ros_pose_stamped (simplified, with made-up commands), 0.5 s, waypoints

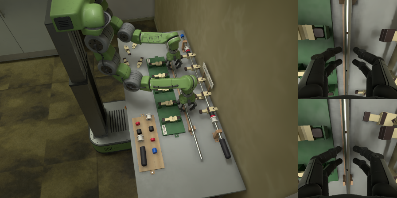R 521 -356 51, 9 0 -100, 100 0 9, 27, tips 18 -22 146, 18 22 147, -18 22 147, -18 -22 146. L 521 -6 52, 10 1 -100, 100 -1 10, 27, tips 19 22 147, 18 -22 147, -18 -21 147, -18 22 146. Base. Camera 179 -1058 1231, 9 56 -82, 99 -17 -1
right_pose: {position: {x: 0.5208, y: -0.3556, z: 0.0509}, orientation: {x: 0.707, y: 0.706, z: 0.034, w: 0.033}}
right_gripper: {position: 0.0273}
right_thumb: {thumb_x: 0.0184, thumb_y: -0.0217, thumb_z: 0.1464}
right_index: {index_x: 0.0184, index_y: 0.0216, index_z: 0.1466}
right_middle: {middle_x: -0.0184, middle_y: 0.0221, middle_z: 0.1465}
right_ring: {ring_x: -0.0184, ring_y: -0.0215, ring_z: 0.1462}
left_pose: {position: {x: 0.5206, y: -0.0059, z: 0.0515}, orientation: {x: 0.709, y: 0.704, z: 0.037, w: 0.031}}
left_gripper: {position: 0.0273}
left_thumb: {thumb_x: 0.0185, thumb_y: 0.0218, thumb_z: 0.1469}
left_index: {index_x: 0.0184, index_y: -0.0215, index_z: 0.1469}
left_middle: {middle_x: -0.0184, middle_y: -0.0214, middle_z: 0.1467}
left_ring: {ring_x: -0.0184, ring_y: 0.0219, ring_z: 0.1465}
base: {forward: 0.0000, left: 0.0000, turn_left: 0.000}

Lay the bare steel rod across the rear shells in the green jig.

right_pose: {position: {x: 0.5212, y: -0.3556, z: 0.0368}, orientation: {x: 0.707, y: 0.706, z: 0.035, w: 0.034}}
right_gripper: {position: 0.0278}
right_thumb: {thumb_x: 0.0184, thumb_y: -0.0219, thumb_z: 0.1465}
right_index: {index_x: 0.0184, index_y: 0.0217, index_z: 0.1464}
right_middle: {middle_x: -0.0184, middle_y: 0.0224, middle_z: 0.1460}
right_ring: {ring_x: -0.0184, ring_y: -0.0219, ring_z: 0.1463}
left_pose: {position: {x: 0.5208, y: -0.0052, z: 0.0368}, orientation: {x: 0.709, y: 0.704, z: 0.038, w: 0.032}}
left_gripper: {position: 0.0278}
left_thumb: {thumb_x: 0.0185, thumb_y: 0.0212, thumb_z: 0.1472}
left_index: {index_x: 0.0184, index_y: -0.0214, index_z: 0.1470}
left_middle: {middle_x: -0.0184, middle_y: -0.0210, middle_z: 0.1467}
left_ring: {ring_x: -0.0184, ring_y: 0.0218, ring_z: 0.1466}
